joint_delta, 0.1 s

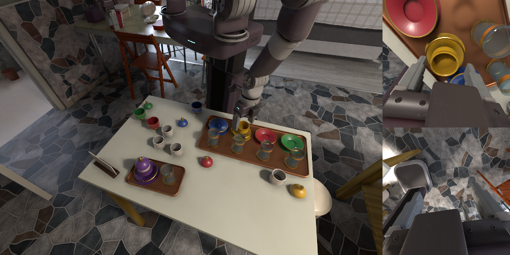R joints 53 13 34 99 0 35 -53, 277 -472 1099, 0 0 -100, 0 -100 0, 94. L joints 75 39 56 109 0 -23 5, 107 359 873, 0 -1 -100, 98 -19 0, 74. Torso joints 860. Base. Camera 588 647 1433, -39 -54 -74, -79 62 -4

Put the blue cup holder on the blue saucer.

R500501500499500501500500 L408438485557500520549500 B500500500
